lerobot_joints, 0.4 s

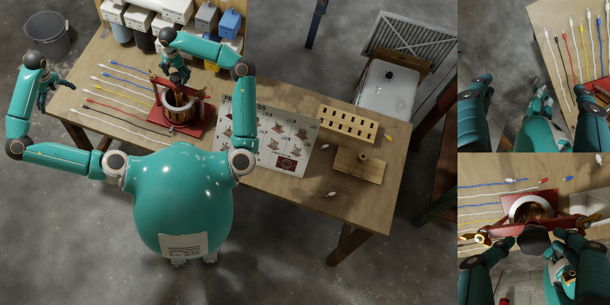R joints 136 38 -89 77 -55 95 6, 451 7 299, -2 -4 -100, -49 -87 4, 61, tips 0 -39 145, 12 39 147, -12 38 147. L joints 106 108 -63 98 -68 113 -30, 361 469 316, 1 0 -100, 64 -77 1, 126, tips 0 75 145, 12 -74 147, -12 -74 147. Torso joints 457. Base. Camera -621 -98 1771, 44 -5 -90, -7 -100 3
{"right_j1.pos": 136.4, "right_j2.pos": 37.8, "right_j3.pos": -89.0, "right_j4.pos": 77.0, "right_j5.pos": -54.8, "right_j6.pos": 95.3, "right_j7.pos": 6.0, "right_grip.pos": 48, "right_thumb_x.pos": 0.0, "right_thumb_y.pos": -39.4, "right_thumb_z.pos": 145.0, "right_index_x.pos": 11.5, "right_index_y.pos": 38.6, "right_index_z.pos": 146.6, "right_middle_x.pos": -11.5, "right_middle_y.pos": 37.9, "right_middle_z.pos": 146.7, "left_j1.pos": 106.0, "left_j2.pos": 107.8, "left_j3.pos": -62.7, "left_j4.pos": 97.6, "left_j5.pos": -68.0, "left_j6.pos": 113.5, "left_j7.pos": -29.5, "left_grip.pos": 100, "left_thumb_x.pos": 0.0, "left_thumb_y.pos": 75.1, "left_thumb_z.pos": 145.4, "left_index_x.pos": 11.5, "left_index_y.pos": -74.0, "left_index_z.pos": 146.6, "left_middle_x.pos": -11.5, "left_middle_y.pos": -74.0, "left_middle_z.pos": 146.6, "t1.pos": 457.4, "forward.pos": 0.0, "left.pos": 0.0, "turn_left.pos": 0.0}

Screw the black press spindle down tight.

{"right_j1.pos": 131.8, "right_j2.pos": 38.0, "right_j3.pos": -81.0, "right_j4.pos": 78.8, "right_j5.pos": -61.4, "right_j6.pos": 98.5, "right_j7.pos": -41.9, "right_grip.pos": 48, "right_thumb_x.pos": 0.0, "right_thumb_y.pos": -39.8, "right_thumb_z.pos": 145.0, "right_index_x.pos": 11.5, "right_index_y.pos": 38.4, "right_index_z.pos": 146.6, "right_middle_x.pos": -11.5, "right_middle_y.pos": 38.2, "right_middle_z.pos": 146.7, "left_j1.pos": 106.0, "left_j2.pos": 107.8, "left_j3.pos": -62.7, "left_j4.pos": 97.7, "left_j5.pos": -68.0, "left_j6.pos": 113.5, "left_j7.pos": -29.6, "left_grip.pos": 100, "left_thumb_x.pos": 0.0, "left_thumb_y.pos": 75.1, "left_thumb_z.pos": 145.4, "left_index_x.pos": 11.5, "left_index_y.pos": -74.0, "left_index_z.pos": 146.6, "left_middle_x.pos": -11.5, "left_middle_y.pos": -74.0, "left_middle_z.pos": 146.6, "t1.pos": 457.1, "forward.pos": -0.1, "left.pos": 0.0, "turn_left.pos": 0.0}
